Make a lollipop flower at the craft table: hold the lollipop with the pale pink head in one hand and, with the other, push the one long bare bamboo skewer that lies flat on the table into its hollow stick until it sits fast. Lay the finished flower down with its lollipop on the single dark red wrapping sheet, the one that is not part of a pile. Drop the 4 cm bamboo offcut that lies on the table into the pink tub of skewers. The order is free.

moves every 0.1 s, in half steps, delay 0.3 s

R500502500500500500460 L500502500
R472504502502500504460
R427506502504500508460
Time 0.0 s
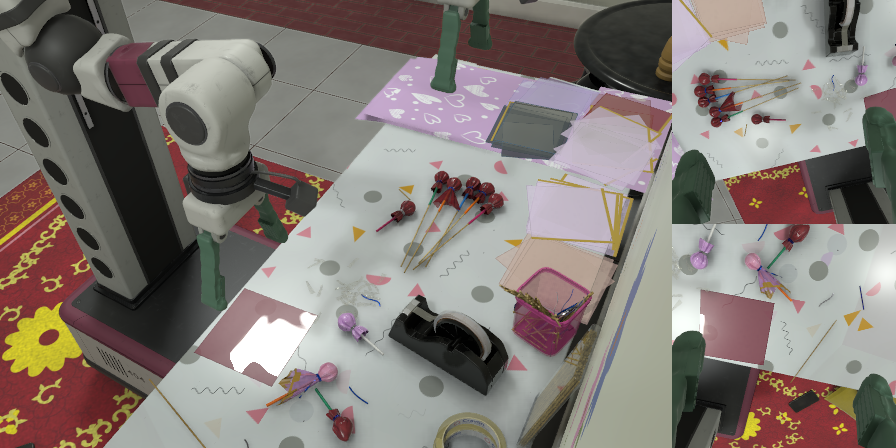C544 R467631370500600500448500415100e420582409 L534604426500600500448500415100e485565459

R400508500507500510500
R394508501508500513500
R394508501508500513460
R396508502508500513460
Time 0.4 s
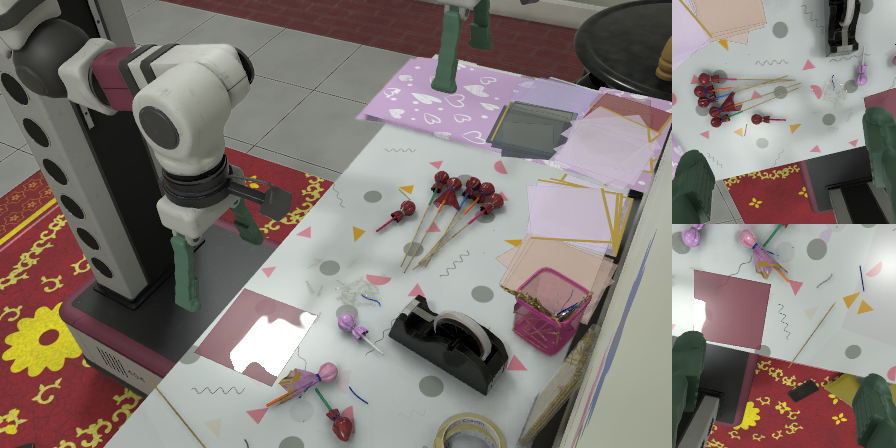C544 R457632370497600502448500415096e416584410 L534604426500600500448500415100e485565459

R394508504508500513460
R394510504506500512460
R423508502505500511460
R467504501504500505465
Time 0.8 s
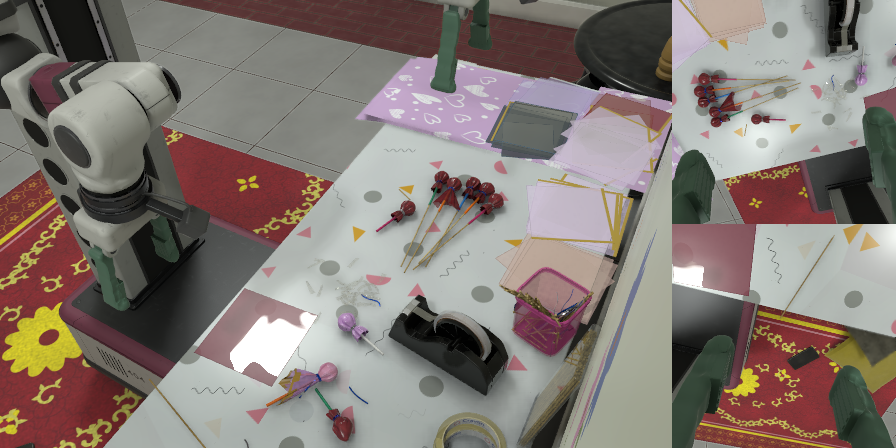C544 R433633370488599508447500415062e400587410 L534604426500600500448500415100e485565459

R496502499
hold
hold
hold
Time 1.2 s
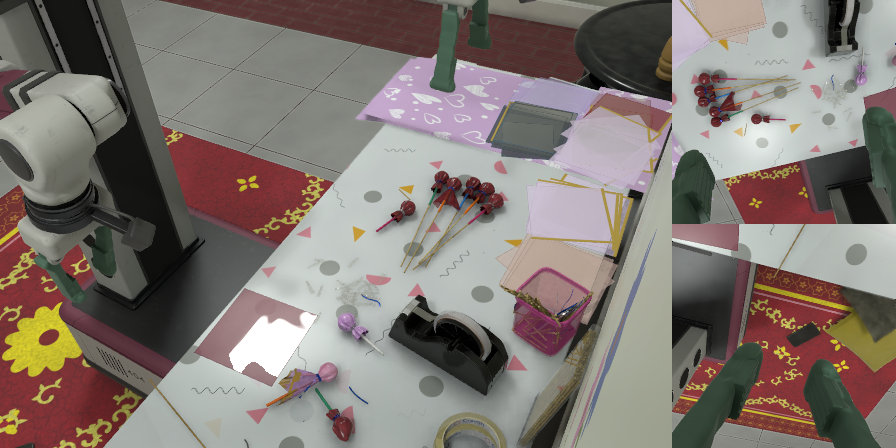C544 R420634371483598511448501415026e388587409 L534603426500600500448500415100e485565459

hold
hold
hold
R502506501
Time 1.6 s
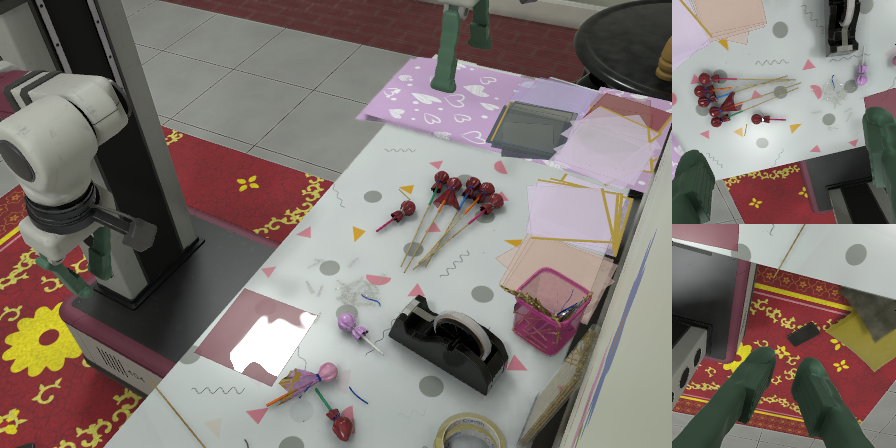C544 R420633371482598511448500415014e388587409 L534604426500600500448500415100e485565459

hold
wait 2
R500506500 L500506500
R500514500e500512500 L500514500e501510498
R500524500e500526500 L500526500e501522498
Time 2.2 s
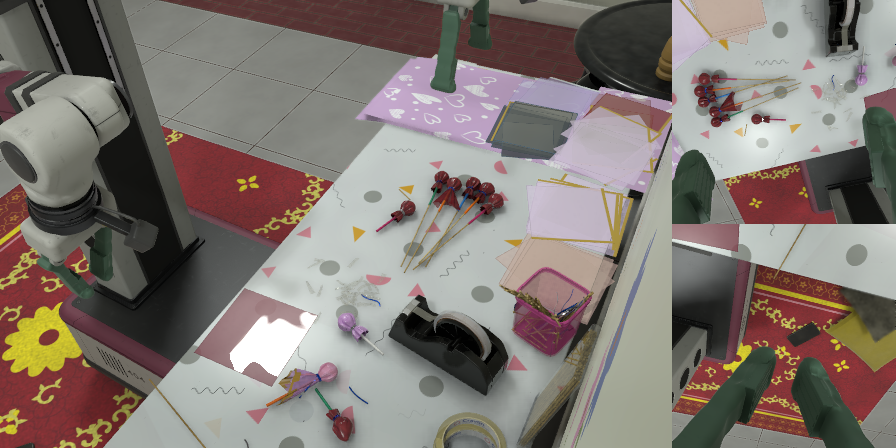C544 R420634371482598511448500415014e389587409 L534604426500600500448500415100e485565459

R500534500e500536500 L500536500e501534498
R500546500e502540501 L501544498e501538498
R500554500e502542501 L500552500e500540500
R500552500e502540501 L500550500e500540500
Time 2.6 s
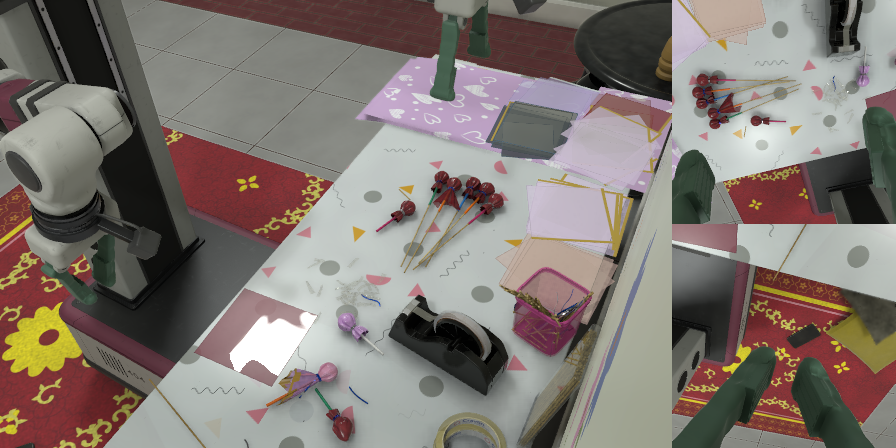C544 R420638371483598511448500415014e389589409 L534608426500600500448500415100e485568459

R500544500e500540500 L500544500e501538498
R500542500e500540500 L500542500e501538498
R500542500e500540500 L500542500e501538498
R500540500e500540500 L500540500e501538498
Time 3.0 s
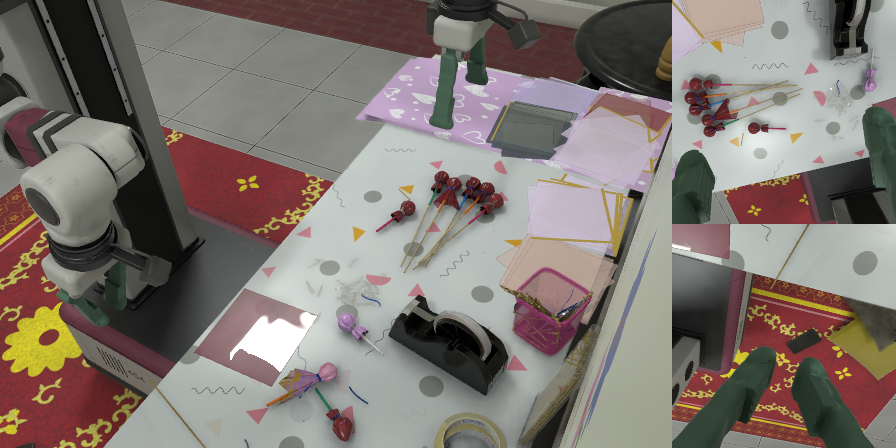C544 R420648371482598511448500415014e389598409 L534618426500600500448500415100e485577459

R500542500e500540500 L500542500e501538498
R500540500e500540500 L500540500e501538498
R500540500e500540500 L500540500e501538498
R500542500e500540500 L500542500e501538498
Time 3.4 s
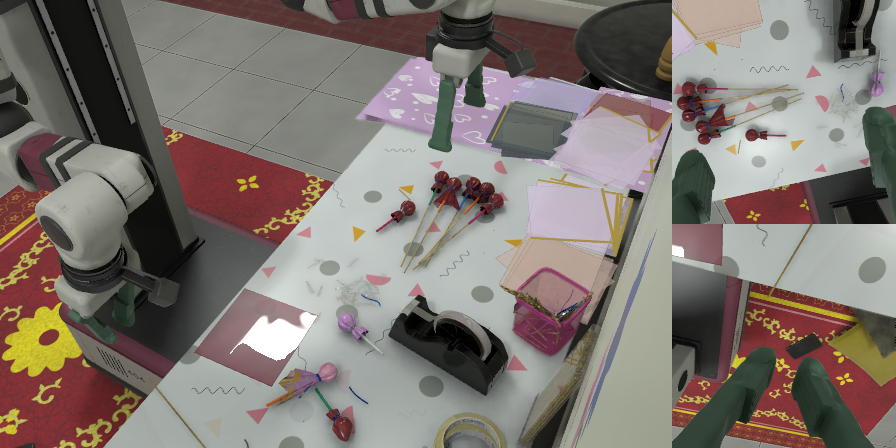C544 R420657371482598511448500415014e388607409 L534627426500600500448500415100e485586459

R500544500e500540500 L500542500e501538498
R500542500e500540500 L500542500e501538498
R500540500e500540500 L500542500e501538498
R500540500e500540500 L500540500e501538498
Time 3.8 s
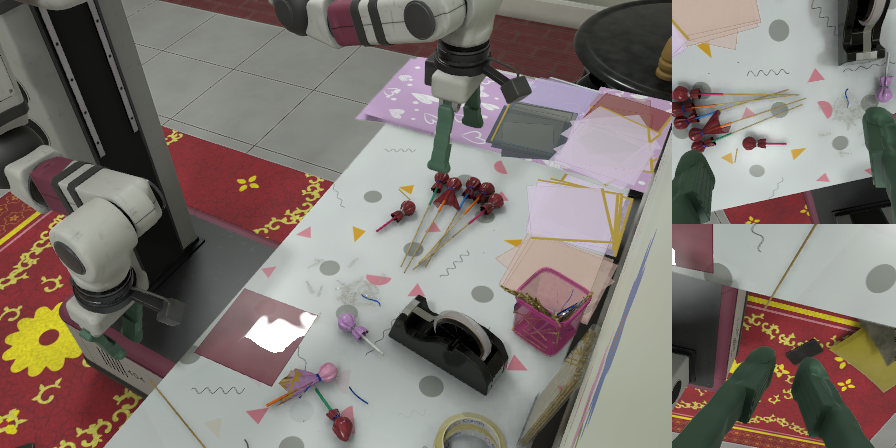C544 R420666371482598511448500415014e388616409 L534636426500600500448500415100e485595459

R500542500e500540500 L500542500e501538498
R500542500e500540500 L500542500e501538498
R501536498e501540498 L500536500e504536498
R501526498e501538498 L500524500e504532498
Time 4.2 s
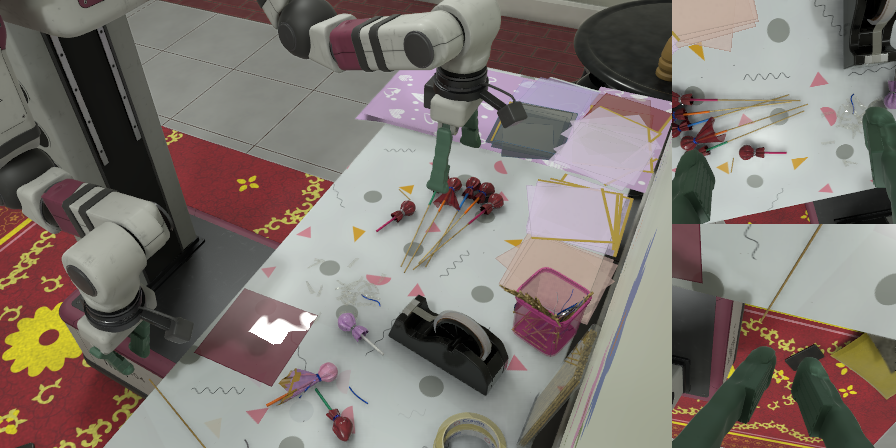C544 R420675371483598511448500415014e388625409 L534645426500600500448500415100e485604459

R500514500e500522500 L500514500e504518498
hold
L500502500
hold
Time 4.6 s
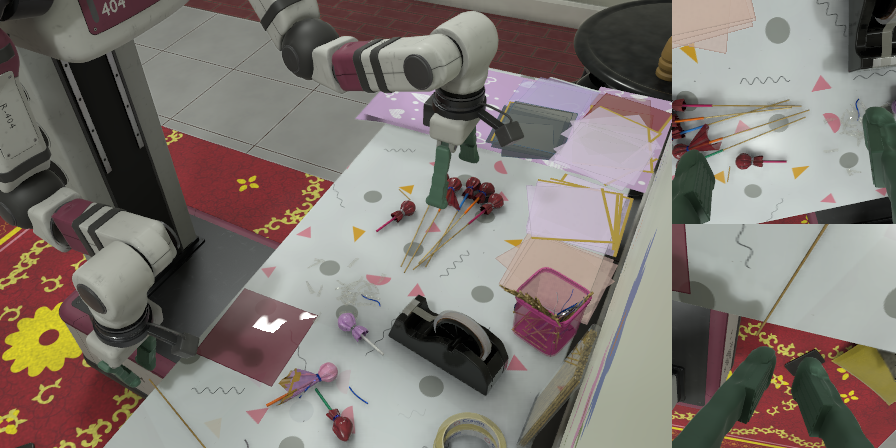C544 R420681371483598511448500415014e389633409 L534651426500600500448500415100e485612459

hold
R495516507497508483500
R492530514494518467500
R491532516493522458500 L500502500
R493530517493520458500
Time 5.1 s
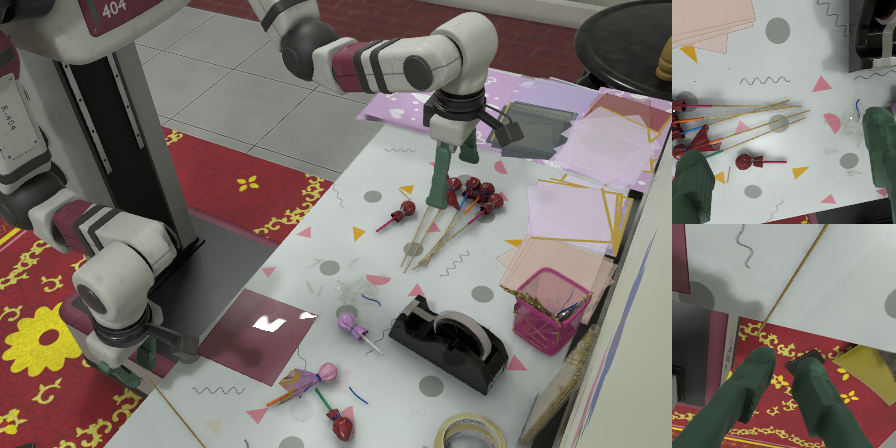C544 R420682371484598511447501415014e386634410 L534651426500600500448500415100e485613459

R493530517493520458500
R493530517494520457500
R491528516496520458500
R491528516494520459500
